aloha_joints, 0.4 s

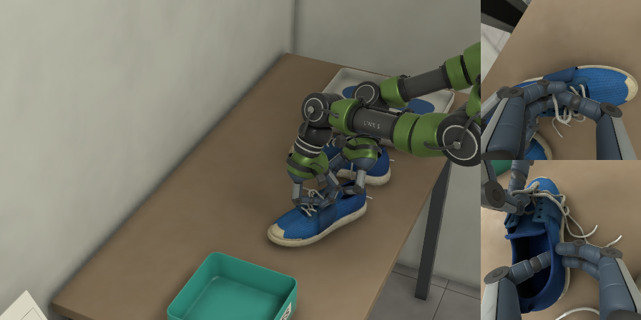R joints -13 13 50 58 -79 12, 498 36 50, 36 56 -75, 82 -57 -3, 1, tips 0 -14 126, 12 2 127, -12 7 130. L joints -16 12 69 -25 -74 -120, 492 124 78, -29 -9 -95, 71 64 -28, 0, tips 0 1 128, 12 -1 130, -12 -1 130. Torso joints 822. Base. Camera 23 1438 1213, 37 -72 -59, -89 -45 -1
[-0.281, 0.204, 1.199, -0.428, -1.291, -2.092, 0.00, 0.000, 0.001, 0.128, 0.012, -0.001, 0.130, -0.012, -0.001, 0.130, -0.232, 0.223, 0.868, 1.005, -1.370, 0.202, 0.01, 0.000, -0.014, 0.126, 0.012, 0.002, 0.127, -0.012, 0.007, 0.130, 0.822, 0.000, 0.000, 0.000]

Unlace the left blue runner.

[-0.274, 0.208, 1.211, -0.425, -1.302, -2.106, 0.00, 0.000, -0.013, 0.117, 0.012, 0.011, 0.122, -0.012, 0.010, 0.122, -0.240, 0.216, 0.848, 1.006, -1.324, 0.159, 0.00, 0.000, 0.000, 0.118, 0.012, -0.005, 0.124, -0.012, -0.004, 0.123, 0.822, 0.000, 0.000, 0.000]
